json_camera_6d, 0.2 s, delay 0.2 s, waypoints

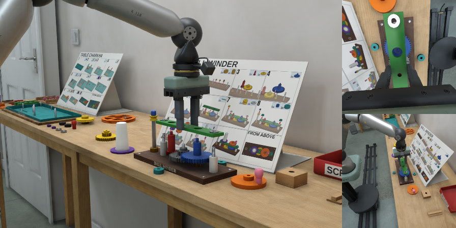R 41 25 1074, 2 99 17, -79 12 -60, 35. Base. Camera 328, -1 -98 -17
{"arm": {"position": [0.041, 0.025, 1.074], "rotation": [0.607, 0.127, -0.784, -0.794, 0.117, -0.596], "gripper": 0.035}, "base": [0.000, 0.000, 0.000]}

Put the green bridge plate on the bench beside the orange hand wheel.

{"arm": {"position": [0.061, 0.032, 1.035], "rotation": [0.611, 0.126, -0.781, -0.791, 0.118, -0.600], "gripper": 0.000}, "base": [0.000, 0.000, 0.000]}
